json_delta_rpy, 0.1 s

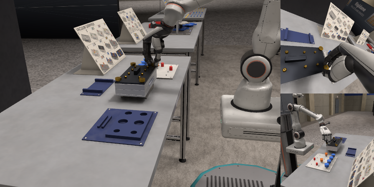R 513 -98 105, 0 0 -100, 76 -65 0, 15, tips 21 48 176, 33 83 177, 8 86 178, -14 60 80, -31 59 72. Base. Camera 251 1203 468, 23 -90 -37, -97 -23 -4

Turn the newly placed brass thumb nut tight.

{"arm": {"position": {"x": 0.2, "y": 0.2, "z": 1.0}, "rotation": {"roll": 0.2, "pitch": -0.1, "yaw": -6.4}, "grip": 0.00}}
